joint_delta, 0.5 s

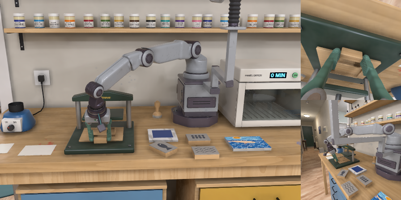R joints -41 87 30 -15 78 -43, 430 305 52, -1 -35 -94, 100 0 -1, 49. Camera 302 1317 491, -6 -96 -28, -100 6 0

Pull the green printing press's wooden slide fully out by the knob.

R494494475613418469489
